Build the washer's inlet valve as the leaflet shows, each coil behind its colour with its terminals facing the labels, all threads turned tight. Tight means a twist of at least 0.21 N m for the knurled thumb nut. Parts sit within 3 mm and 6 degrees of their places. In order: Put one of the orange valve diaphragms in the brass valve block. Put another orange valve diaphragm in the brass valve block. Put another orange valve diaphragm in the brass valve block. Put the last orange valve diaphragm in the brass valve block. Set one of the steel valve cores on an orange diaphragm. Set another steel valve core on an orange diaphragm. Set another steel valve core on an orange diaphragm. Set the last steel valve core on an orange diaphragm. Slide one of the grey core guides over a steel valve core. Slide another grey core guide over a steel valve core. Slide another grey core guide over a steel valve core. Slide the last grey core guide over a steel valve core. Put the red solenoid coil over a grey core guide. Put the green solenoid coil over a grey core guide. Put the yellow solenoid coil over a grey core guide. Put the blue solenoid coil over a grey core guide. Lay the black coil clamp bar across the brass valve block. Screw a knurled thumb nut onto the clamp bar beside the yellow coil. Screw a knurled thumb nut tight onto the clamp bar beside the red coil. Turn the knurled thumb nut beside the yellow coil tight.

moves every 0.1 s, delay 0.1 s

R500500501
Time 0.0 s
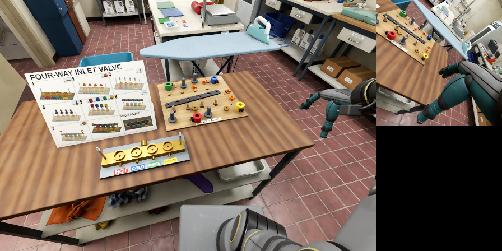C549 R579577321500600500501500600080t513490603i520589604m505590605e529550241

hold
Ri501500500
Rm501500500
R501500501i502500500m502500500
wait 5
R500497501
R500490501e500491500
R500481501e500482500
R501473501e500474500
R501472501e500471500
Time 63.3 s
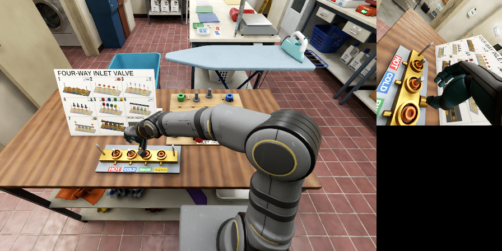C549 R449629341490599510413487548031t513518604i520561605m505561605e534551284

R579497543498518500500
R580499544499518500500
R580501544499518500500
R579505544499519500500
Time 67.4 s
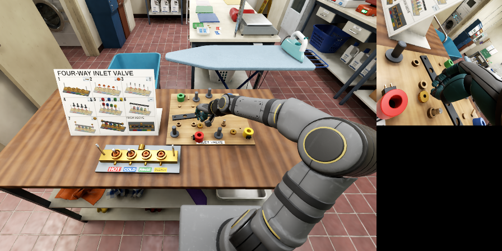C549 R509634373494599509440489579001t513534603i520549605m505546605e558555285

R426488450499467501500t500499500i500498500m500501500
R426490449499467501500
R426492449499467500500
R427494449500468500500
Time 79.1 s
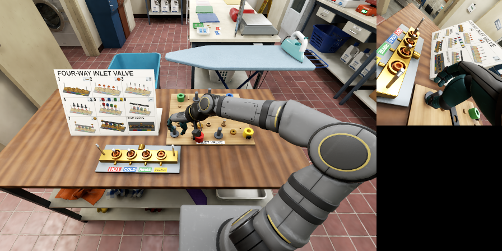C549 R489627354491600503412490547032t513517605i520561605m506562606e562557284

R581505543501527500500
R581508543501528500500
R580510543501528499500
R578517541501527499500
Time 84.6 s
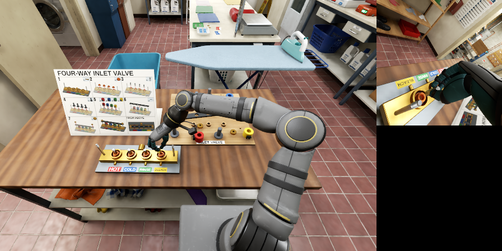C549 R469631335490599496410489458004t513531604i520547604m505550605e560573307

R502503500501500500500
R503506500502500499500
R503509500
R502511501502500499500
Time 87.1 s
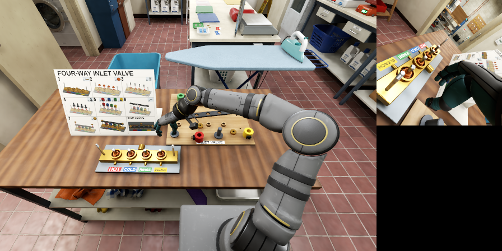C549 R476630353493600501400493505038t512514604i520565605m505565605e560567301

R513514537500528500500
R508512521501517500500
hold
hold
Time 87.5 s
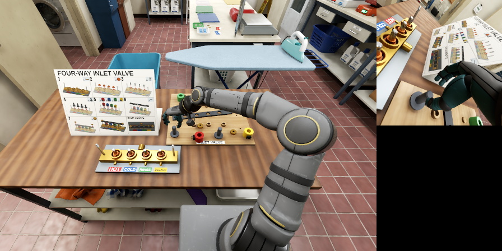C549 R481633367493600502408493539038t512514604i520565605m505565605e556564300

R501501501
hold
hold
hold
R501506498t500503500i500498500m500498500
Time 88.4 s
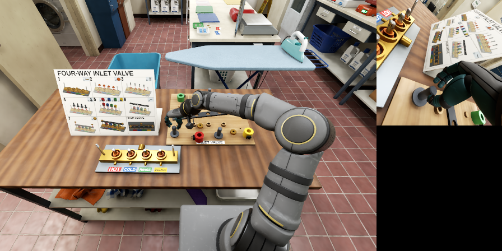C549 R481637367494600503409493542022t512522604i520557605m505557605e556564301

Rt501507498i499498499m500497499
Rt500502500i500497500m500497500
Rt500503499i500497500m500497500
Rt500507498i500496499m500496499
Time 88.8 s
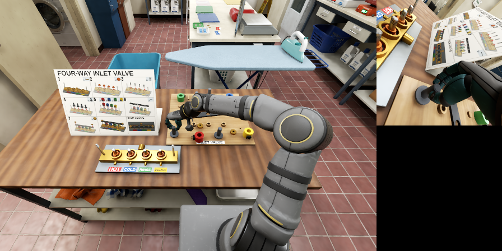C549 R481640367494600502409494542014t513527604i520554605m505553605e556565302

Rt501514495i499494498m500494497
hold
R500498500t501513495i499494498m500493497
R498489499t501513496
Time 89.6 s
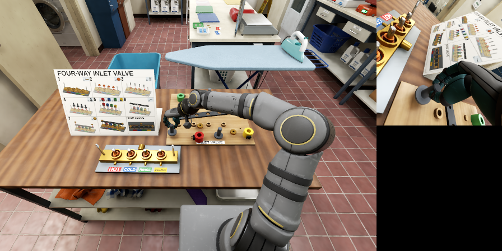C549 R478634365494600502409494540011t513528604i520553605m506552605e554563300

R434468465500494500500
R430470462500494501500
R429472461500494501500
R428474461500494501500
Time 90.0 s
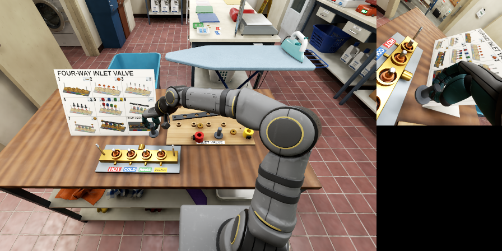C549 R458624355494600502407494535011t513528604i520553605m506552605e545559297

R428476460500494500500
R429481461500494500500
R433488463500494500500
R446499470500495501500
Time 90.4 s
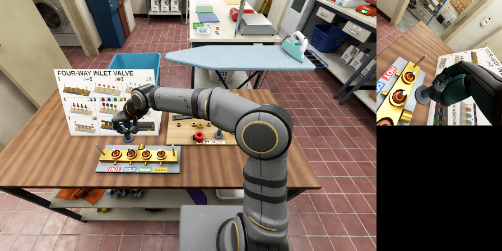C549 R436617343494600502404494529011t513528604i520553605m506552605e532558297

R461507478
R478509487500498501500
hold
hold
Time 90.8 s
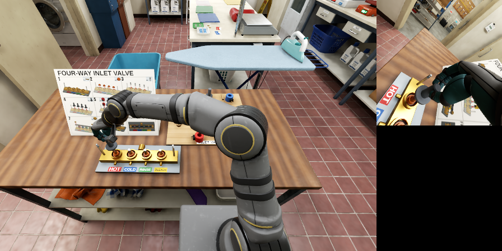C549 R424619336494600501403494525011t513528604i520553605m506552605e523560298

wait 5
R502499501
hold
hold
hold
R502501500
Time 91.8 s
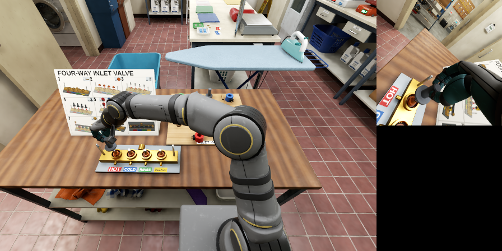C549 R423619336494600501403493525011t513528604i520553605m506552605e522561298

R503503501501500499500
R503509501
R503514500
R502520500
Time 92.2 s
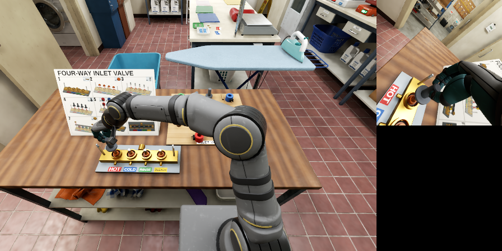C549 R424621336494600502403494525011t513528604i520553605m506552605e522561298

R502523500e499506508
R501524501
R501523500
R501517500
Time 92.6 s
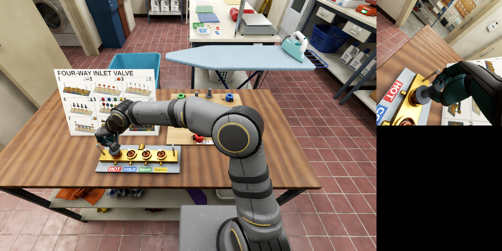C549 R424628336495600502403494525011t513529604i520553605m506552605e522562300

R501510500
hold
hold
hold
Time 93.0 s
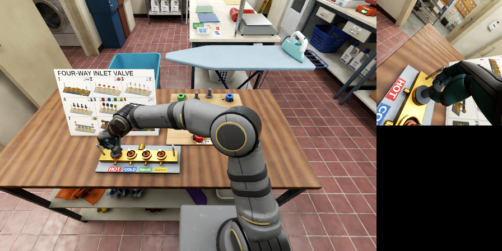C549 R424631336495600502403494525011t513529604i520553605m506552605e521563301

hold
R501499500t501506498i499497499m500497499
R501498500t500499500i500499500m500499500
Ri500501500m500501500
Rt500499500i500502500m500502500
Rt500499500i500503500m500503500
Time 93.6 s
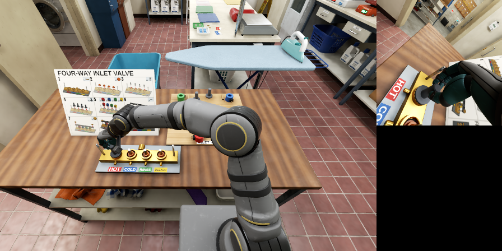C549 R424631336495600502403494525014t513526604i520553605m506553605e521563301

R501497501t500498500i500503500m500503500
R502487501t500490500i500509500m500509500
R506476502t500489500i500509500m500509500
R525471506500502500500t499490500
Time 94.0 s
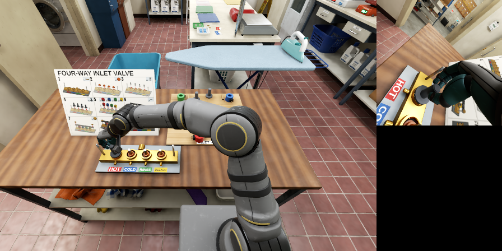C549 R424631336495600502403494525021t513524604i520558605m506557605e522563301

R547473512500505500500m500504500
R569482518500507500500
R581491521500508500500
R587498523499508500500
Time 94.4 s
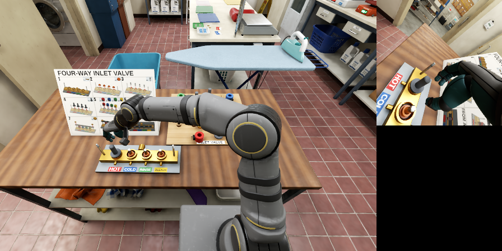C549 R434622339494600503404494528038t513514604i520565605m506565605e530558296

R589501523499508500500
R590503523499508500500e552496477
R590504523500508500500
R591506523500508500500
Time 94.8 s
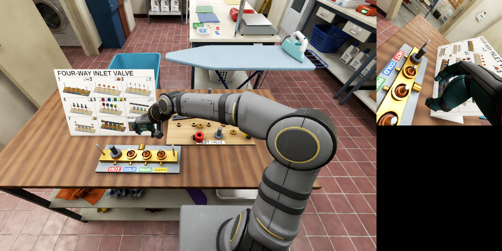C549 R460622346494600503407493537038t512514604i520565605m506565605e546554289

R591507524500508500500
R590508523500508500500
R589510523500508500500
R589511523500508500500
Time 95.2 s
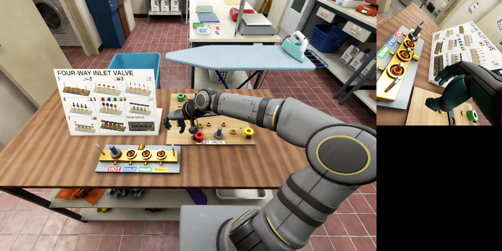C549 R488624353494600503411493544038t512514604i520565605m506565605e561556283

R588513523500508500500
R587514523500508500500
R582515521500508500500
R566518517
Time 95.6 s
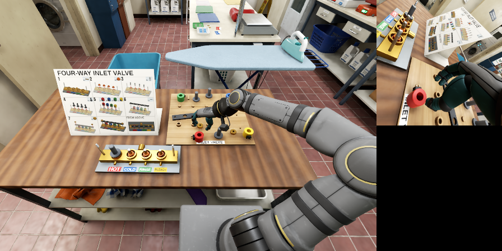C549 R514628359494600504415492552038t512514604i520565605m506565605e573561278

R547519512499504499500
R527515507
hold
R505504502500501500500
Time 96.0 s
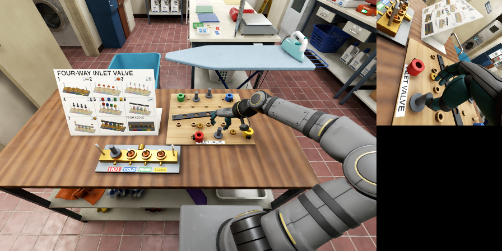C549 R532633364494600504417493556038t512514604i520565605m506565605e579566278

hold
hold
R500500500
R500500500t500502500i500498500m500498500
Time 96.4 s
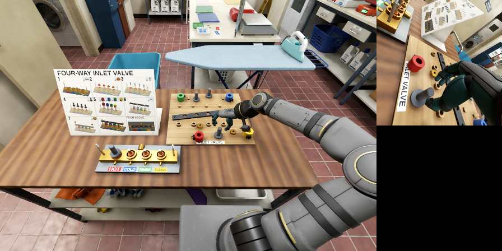C549 R533634364494600504418493557038t512514604i520565605m506565605e579566278

R500505500t500508500i500492500m500492500
R499511501t500512500i500489500m500489500
R499515501500500499500t500511500i500489500m500488500
R499515501t501500500i500501500m500499500
R500511500t501505499i500498500m500497499
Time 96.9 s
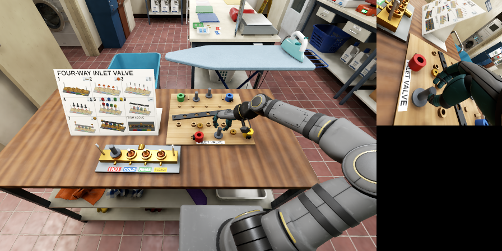C549 R533637364494600504418493557019t513524604i520555605m506555605e580567279

Rt500501500i500497500m499500500
Ri500496500m500500501
Rt499502501i500497501m500501501
Rt500502500i500499500m500499500
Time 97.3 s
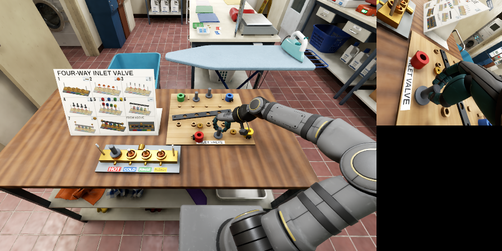C549 R533639364495600504418493557015t513525604i520553605m505554605e580567280

Rt501507498i499497499m500496498
Rt501505498i499498498
R500498501
R497487500t500506498i500497499m500497499
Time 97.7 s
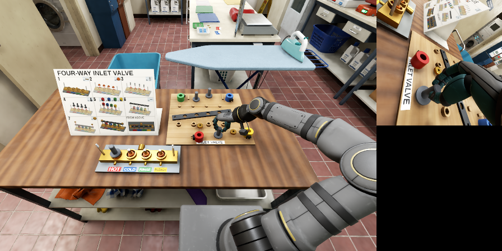C549 R533639364495600504418493557013t513527604i520552605m505553605e580567280

R491475498t500508498i500496499m500496499
R474462492500499500500
R456457486500497500500t500509498i499495499m500495499
R437460480500496500500
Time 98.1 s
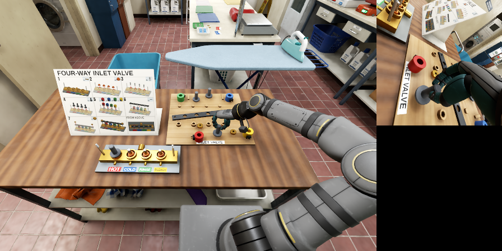C549 R531634364495600504418493557012t513528604i520552605m506553605e578565278

R425467477500495500500t501510497i499494499m499494498
R418475475500495501500t501512496i499494498m499493497
R415480474500495501500t501513495i499493498
R414483473500495501500t501514495i499493498m500492497
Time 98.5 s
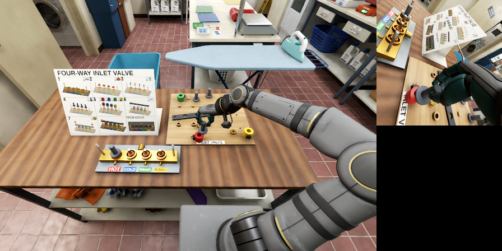C549 R510622358495600504415494553011t513528604i520551605m505553605e569557276

R414485472500496501500
R413488472500496501500
R414490472500496500500
R413491473500495500500
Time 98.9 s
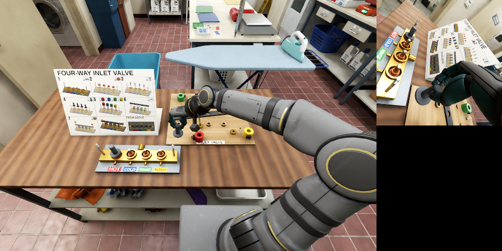C549 R484618349495600504413493549011t513528604i520551605m505552605e556552277

R414493473500495500500
R415495473500495501500
R419499474500496501500
R433506478500496501500
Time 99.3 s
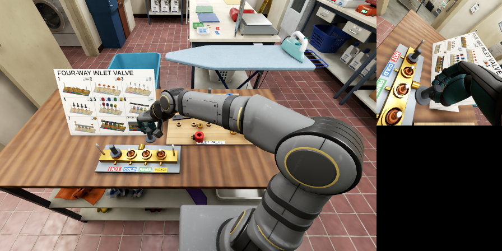C549 R458616342495600503411494545011t513528604i520551605m505552605e541550280

R451512483
R471512489
hold
hold
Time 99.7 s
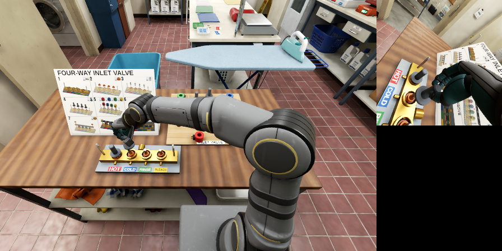C549 R440618336494600503410494542011t513528604i520551605m505552605e532552286

hold
hold
hold
R502501501501500500500
R503504501
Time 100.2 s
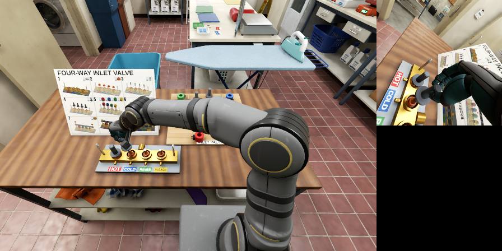C549 R438619335494600503409493542011t513528604i520551605m505552605e531553287

R503509501
R503515501
R502520500
R501523500
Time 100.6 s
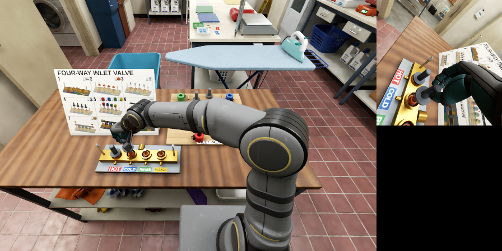C549 R439622336494600504409493542011t513528604i520551605m505552605e531553287

R501525500
R501525500
R501518500
hold
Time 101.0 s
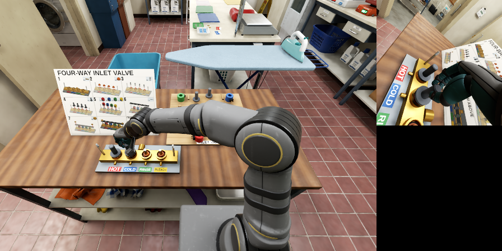C549 R439629335494600504409493542011t513528604i520551605m505552605e530554289

hold
hold
hold
R501499501t500510497i499494498m500494498
Rt500504499i500498499m500498499
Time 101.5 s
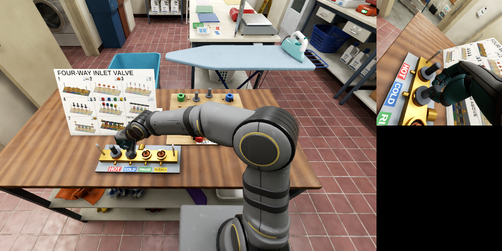C549 R439631335494600504409493542011t513528604i520551605m505552605e529554290

Rt500499500i500501500m500501500
Rt500499500i500502500m500501500
Rt500498500i500502500m500502500
R501497501t500498500i500503500m500502500
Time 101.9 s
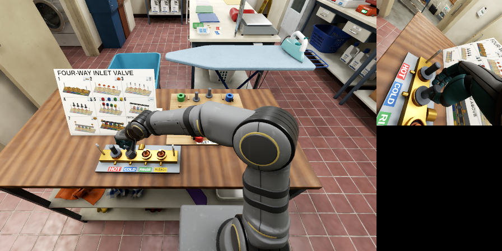C549 R439631335494600504409493542014t512526604i521552605m505554605e529554290

R502486502t500494500i500506500m500506500
R506474507500502501500t500489500i500511500m500510500
R518464522499508502500
R531459540499514503500i499507500
